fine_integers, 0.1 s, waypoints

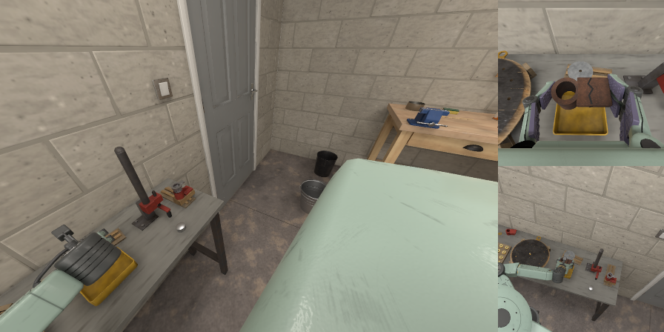R 730 21 139, 78 14 -62, 17 -99 0, 84. Base. Camera 209 -70 612, 49 -65 -58, -80 -61 0
73045,2059,13881,-27461,-2338,-13388,8415,0,0,0

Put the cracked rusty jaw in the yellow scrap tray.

72905,2023,8580,-27401,-2498,-13451,7223,-1,-12,-2
